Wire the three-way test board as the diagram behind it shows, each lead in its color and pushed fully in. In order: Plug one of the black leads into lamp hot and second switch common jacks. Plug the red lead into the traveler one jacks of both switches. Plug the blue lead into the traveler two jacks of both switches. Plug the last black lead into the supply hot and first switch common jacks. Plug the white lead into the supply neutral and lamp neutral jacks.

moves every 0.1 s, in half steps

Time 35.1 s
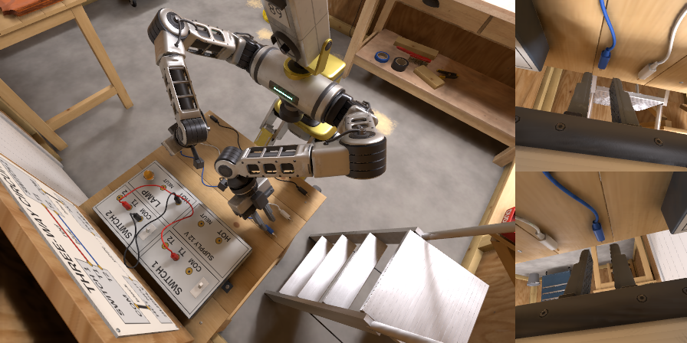C560 R441673378455579542432500427024e446606420 L515674310546579458568500574024e557606323

hold
hold
R496512502 L503512496
R493524504 L506524495
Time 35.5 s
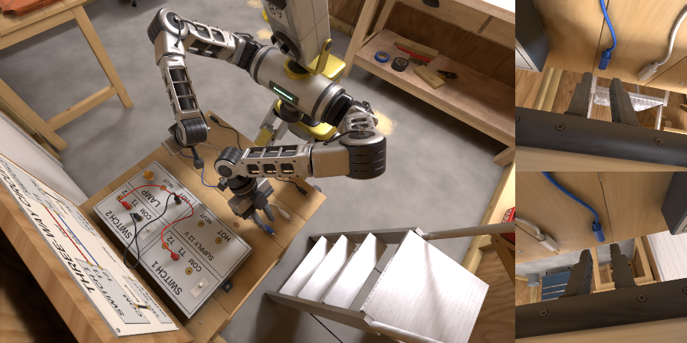C560 R441674378455579542432500427024e445606420 L515674309545579458568500574024e557607323

R492530506 L506532495
R494530505 L503532496
R496526502 L501526497
R500520500 L500520500
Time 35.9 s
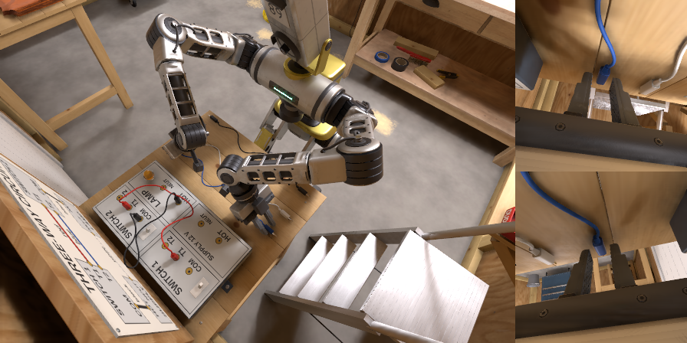C560 R439681379455579542432500427024e444609419 L516681308546579458568500574024e557610322

R502512499e504500496 L500512500
R500506500 L500506500
hold
hold
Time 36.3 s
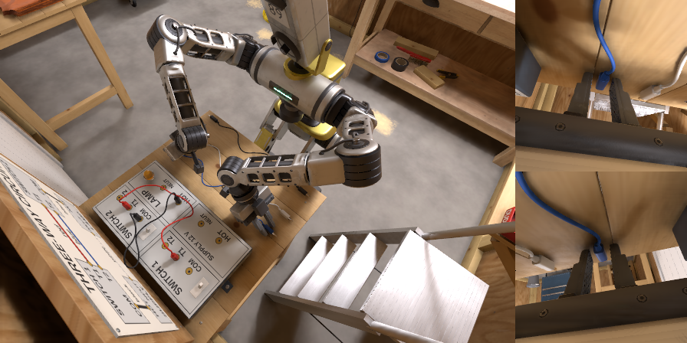C560 R440682379455579542432500427024e444609418 L516682309546579458568500574024e556610321

R500500500500498500476 L500502500500500500476
hold
R500500500500500500500
hold
hold
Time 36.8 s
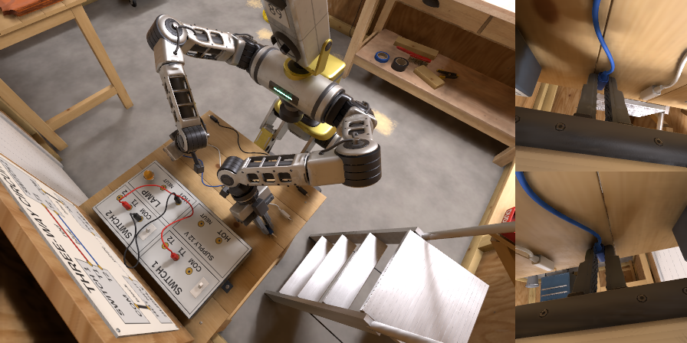C560 R439682379455579542432500427011e444609419 L516682308545579458568500574011e556610321

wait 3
R499502498
hold
hold
R500492500 L500490500
R497478499497500499500 L497474499502498504500
R493456490491502496500 L485452497502494513500
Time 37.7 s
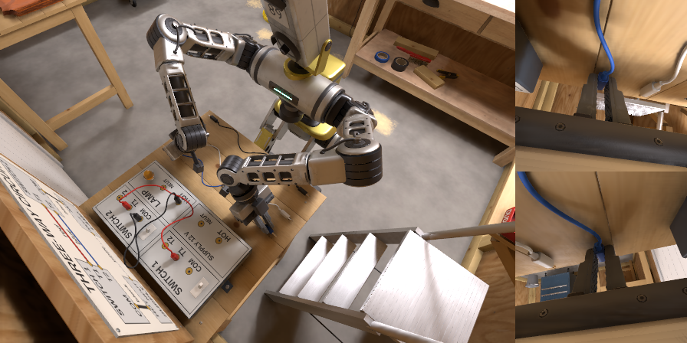C560 R439680379455579541432500427011e444608419 L516680308545579459567500574011e557609322

R488440481485506492500 L473438496503490519500
R485440474480508488500 L463440494506486524500
R480450470475508486500 L457450490506484529500
R478460466472508485500 L453462490505482531500
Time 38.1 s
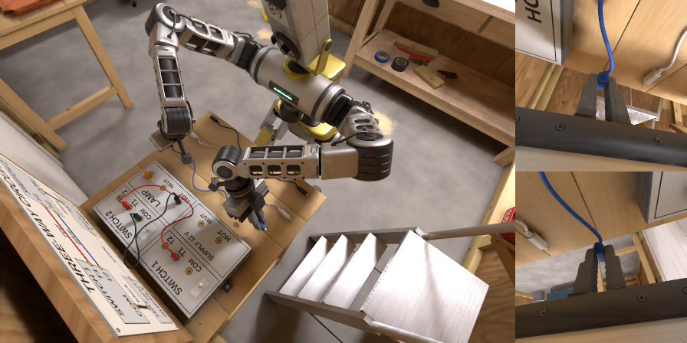C560 R436669374464588531428495431011e442605426 L508668307534587465559508580011e560606323

R477466464472508485500 L453468490506482533500
R478472466474510484500 L454472490506484533500
R480476465474510484500 L454476490505484531500e504494503
R478480466472508485500 L453478492505482531500
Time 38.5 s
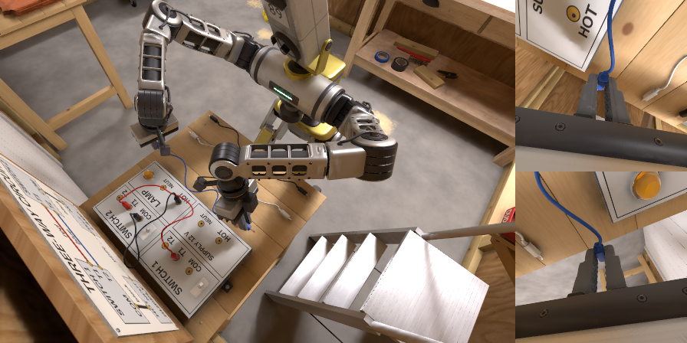C560 R431662366477596515423491437011e439606430 L498662305516595473545518588011e561606323

R477480464472508485500 L453480490505482531500
R479482463471510483500 L453484490507484532500
R479484463473510482500 L454486490507484532500
R478486466474508484500 L453484490505482531500
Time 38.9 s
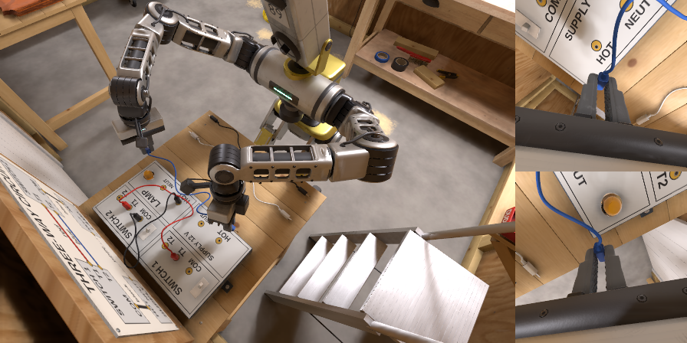C560 R427658358489599496417489445011e436609433 L488658303497597478529522593011e562607322

R478486466472508485500 L453486490505482531500
R477488464472510485500e489510510 L452488489505484531500
R477488464472510485500 L453490488505484531500
R479490463472508485500 L453490488506482533500
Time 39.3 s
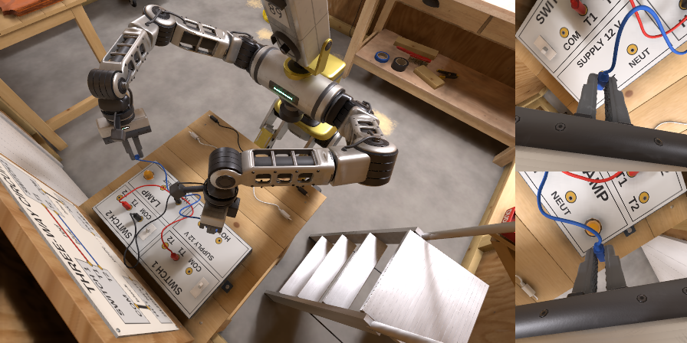C560 R422655351500597476413488453011e434612435 L478655301477595480511523597011e562608321

R477492464472508485500 L453492490506482533500
R477492464474510484500 L453494488505484531500
R478494466474510484500 L453494488505484531500
R477496464472508485500 L453494488507484532500
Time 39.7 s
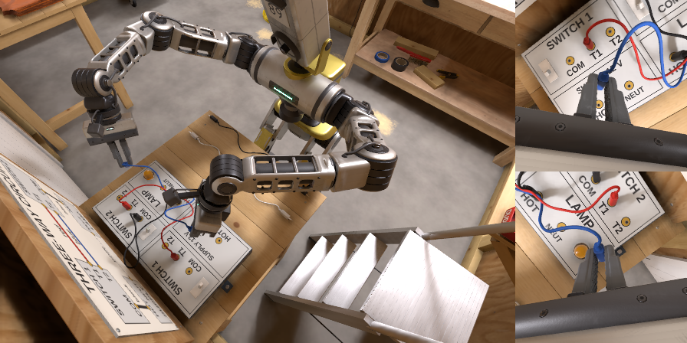C560 R417654343508590457408490461011e431617436 L468653298458588479493520598011e562611319

R477498464472508485500 L454498490507484532500
R477502464472510485500 L453500488505482531500
R478504466472510485500 L453504488505482531500
R477508467471508483500 L455508487505482531500
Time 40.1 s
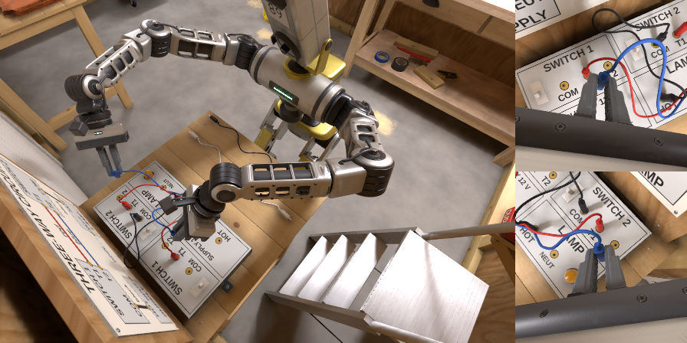C560 R413654336515578439405494469011e428623436 L458653296441577476477512597011e561614318

R476512465474508484500 L457514486505482531500
R477524469477508485500 L458524488506484529500e490512498
R482534473478508489500 L464534491505488527500e488510499
R487534484485506492500 L478534496502492517500
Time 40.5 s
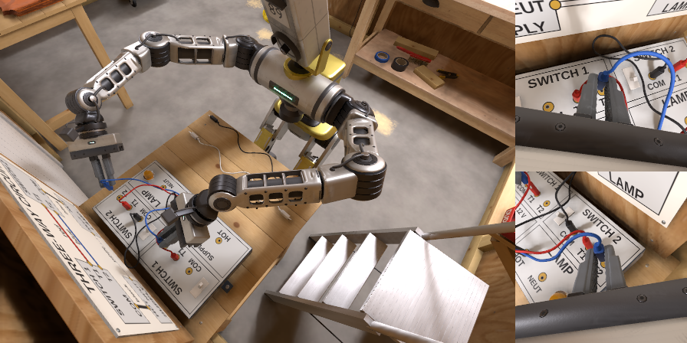C560 R408658330518565427403499475011e426632436 L450657293430566472465503594011e559616317

R495524494 L492528497502496508500
R499512498 L499516498
hold
hold
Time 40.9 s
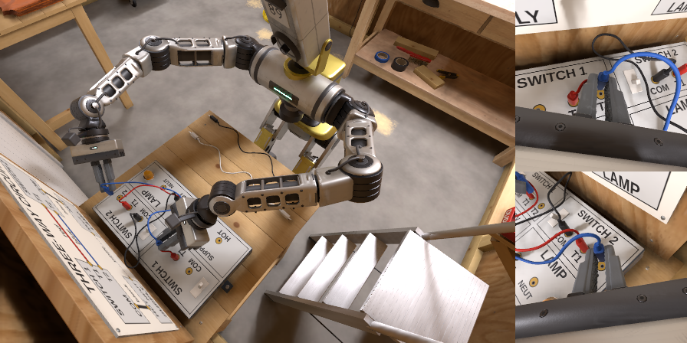C560 R407662328518561423403500477011e425635436 L448662293427562471462499593011e559618317

hold
hold
hold
hold
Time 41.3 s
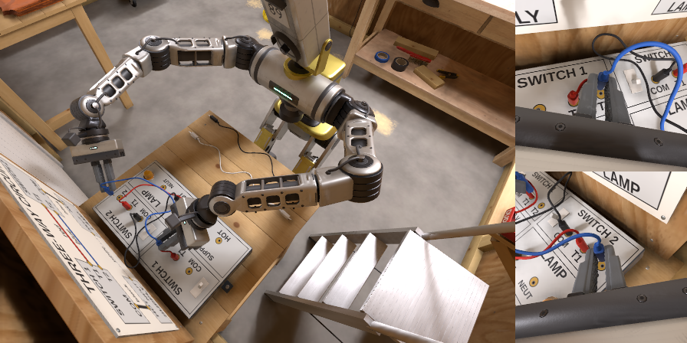C560 R407662328518561423403500477011e425635436 L448662293427562471462499593011e559618317

hold
hold
R508512503 L496508506
R513522504 L493518513
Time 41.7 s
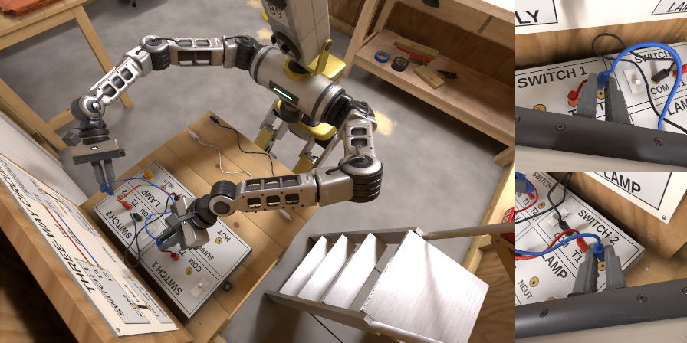C560 R408663328518561423403500477011e425635437 L448663293427562471462499593011e559618317

R508524503 L495522512
R501518502 L499518503
R500514500 L500516500
R500512500 L500514500
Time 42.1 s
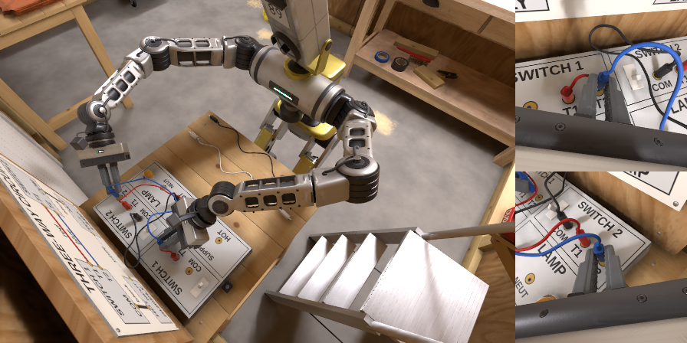C560 R409667329518561423403500477011e425637438 L447666294427562471462500593011e558619317

R500514500 L500514500
R500516500 L500516500
hold
L499510498
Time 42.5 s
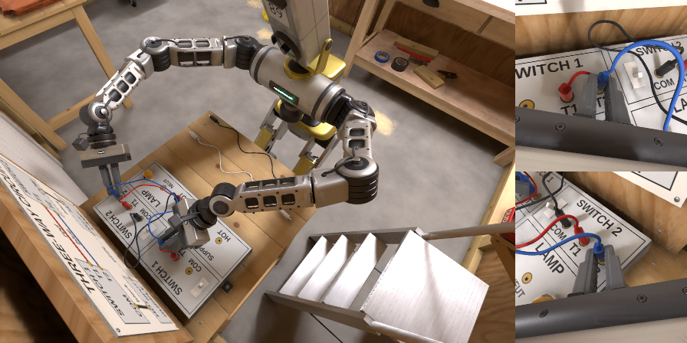C560 R409668329518561423403500477011e424638439 L447668295426561471462499593011e557620316

R502510499
hold
R502510499 L499508498
R500518500 L499516498
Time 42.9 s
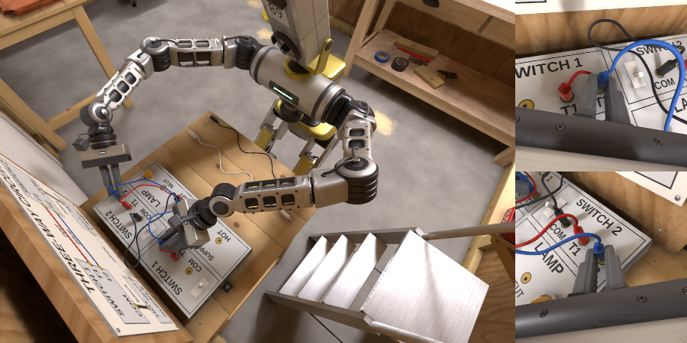C560 R409668329518561423403499477011e424638439 L447668295427561471463499593011e557620316

R500526500 L499524498
R502530499 L499530498
R501538497 L499536498
R501546497 L499542498
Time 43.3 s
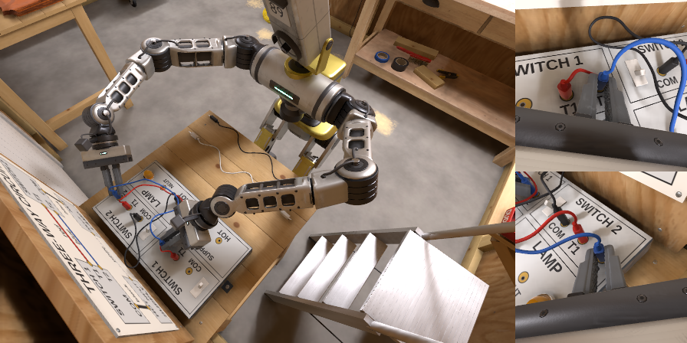C560 R409670329518559421403499477011e424639439 L447670295426560470463500593011e557621316

R501552497 L499546498
R502548499 L499546498
L499544498
R502536499 L499534498
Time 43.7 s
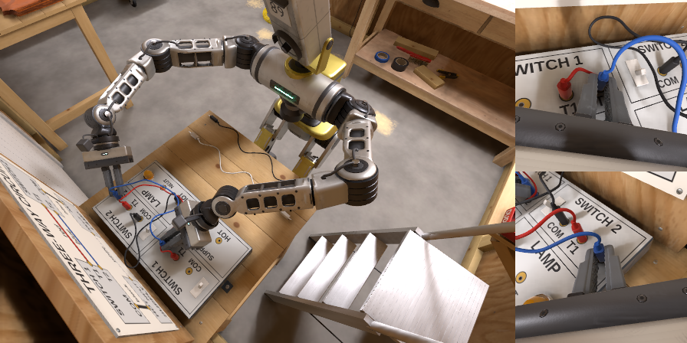C560 R409670329517558420403498478011e424640440 L447670295425558470463500593011e557622316

R501522497e504490491 L501520497
R502510499e504484491 L501508497e494490505
R500500500 L499498498
R500498500 L499496498
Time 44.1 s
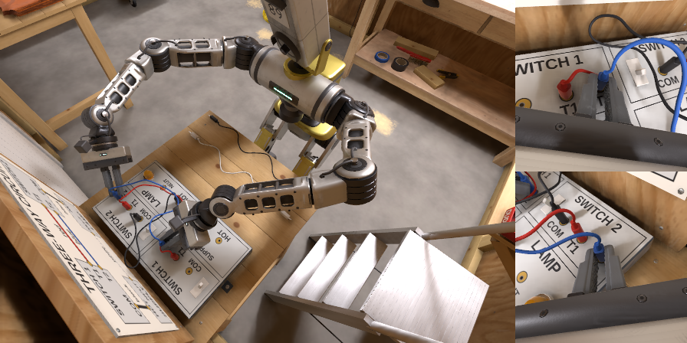C560 R409670329518560422403500477011e424638439 L447670295426561471463499593011e557620316

hold
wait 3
R502496499
hold
hold
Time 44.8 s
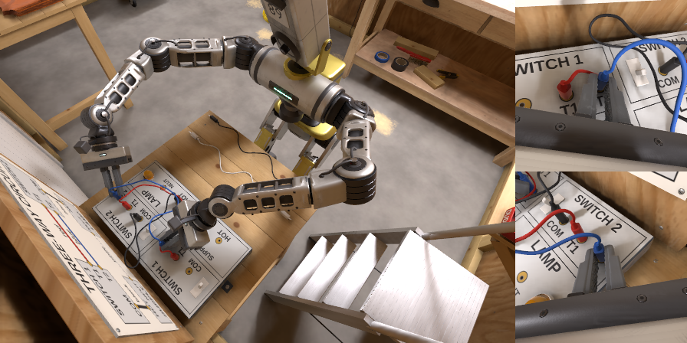C560 R409670329518561423403500477011e424637438 L447670294427562471463499593011e557620317

R500496500500500500513 L502496499498500501513
hold
hold
hold
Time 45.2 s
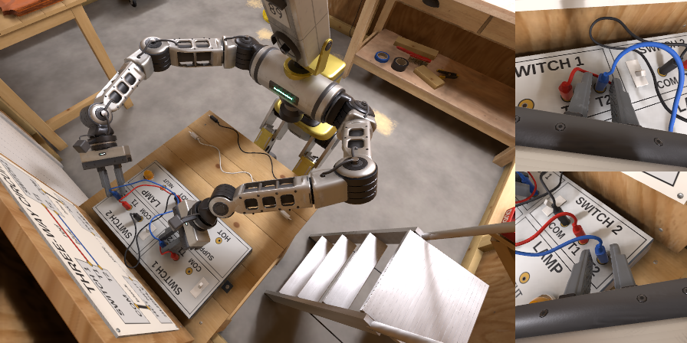C560 R409669329518561423403500477024e424637438 L447670294427561470463500593024e557619317

R498500505 L504498503
R498490514 L514490506
R498476528503498501500 L529474512500502496500
R502460544507496505500 L547458521498506487500
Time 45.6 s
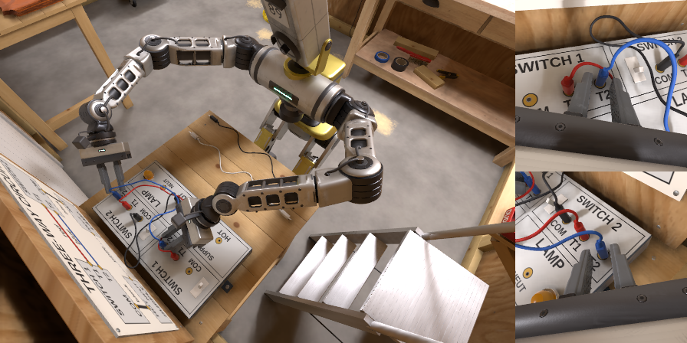C560 R408667332519562424403500476024e424636441 L450667296428563471463500593024e560618316

R511452557516494510500 L562450529496510479500
R525456566524494512500 L569456534495516473500
R535464565528492515500 L570466536494518467500
R538474561529490517500 L568476537494518465500
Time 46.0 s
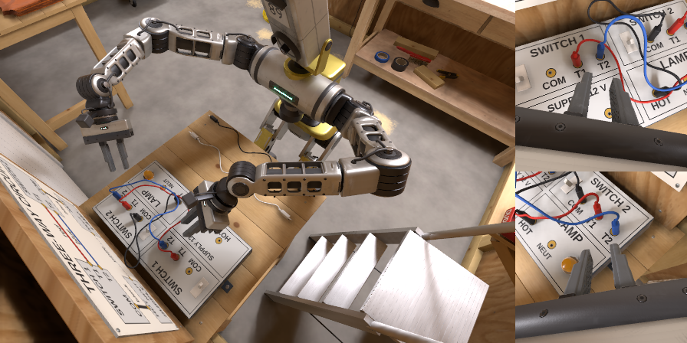C560 R413658345516574435404495471024e425626449 L464658302437574475473510596024e570611318

R541480558529490517500 L566480536494520465500
R544484556531490516500e515456517 L564486533494520467500
R546488555531490516500 L564488533494518467500e516476514
R548490554529490517500 L564490533494518465500e513474516
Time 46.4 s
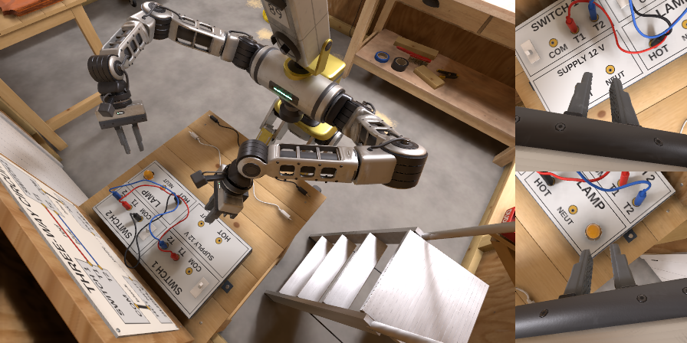C560 R422654357509588454408490463024e427617453 L478654310454586479491519598024e575606320

R546492555529490517500 L564492533494518465500e510478515
R546492555531490516500 L564492533494518465500
R548494554531490516500 L565494532494518467500
R548494554529492517500 L563494531494518467500
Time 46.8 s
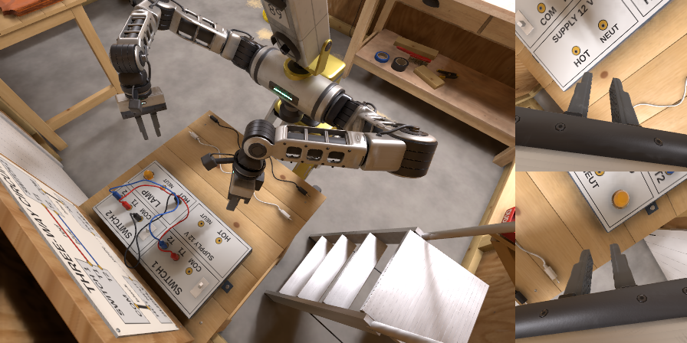C560 R432652369500597474412488454024e431611455 L492652317474594479510524597024e578602323

R545496553529492517500 L563496531494518467500
R545498553530490514500e518468495 L563498531494518465500
R548500554530490514500e521468494 L563500531494518465500
R548500554531490516500e521470492 L563502531494518467500
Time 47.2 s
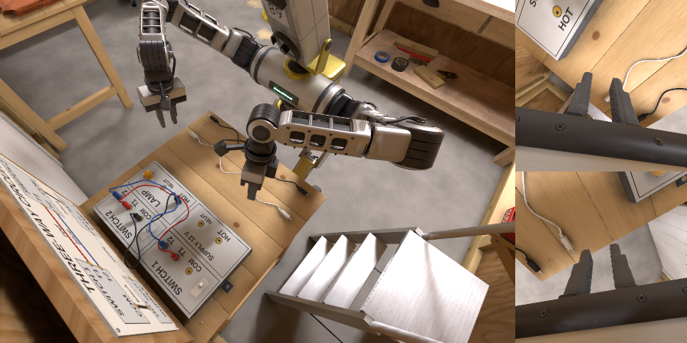C560 R442652381489599495417488446024e435604454 L506652324495597477529524593024e580599325

R548502554531490516500e520474487 L562502529494518467500
R547504552529492517500e520474486 L562504529494516467500
R547508552529492517500e521474485 L562508529494516467500
R547512552528490515500e523476479 L562510529494518465500
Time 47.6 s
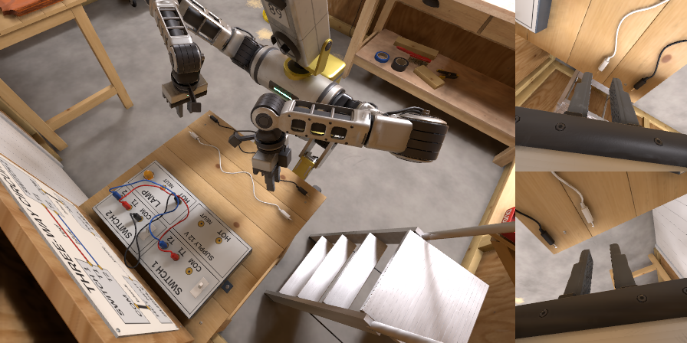C560 R452653392476596515422490438024e439599451 L519652330515595472546519587024e580596327

R547516552530490514500e523478475 L562514529494518465500
R547522552530492514500e525478469 L562520529494518467500
R548532550529492517500 L564530528494518467500
R547546548529492517500 L562542529494518467500e483494506
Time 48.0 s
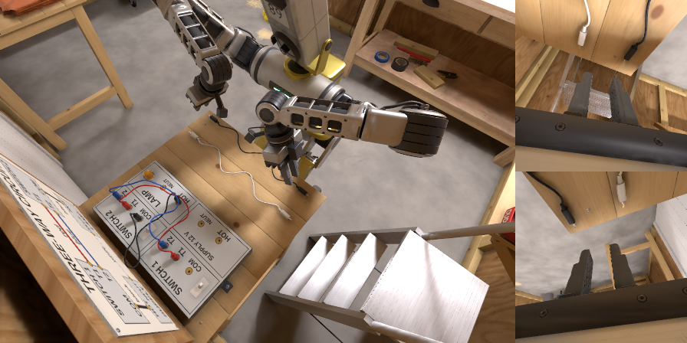C560 R461657402465589530427495432024e444594445 L531656336531588465559511580024e579595329

R540558543524492512500 L553556525494516471500e471498504
R529566530517494507500 L539568520495512478500e460508496
R518560518509498504500 L526564511497506486500e460514491
R506542508 L512548505501502493500e471512492
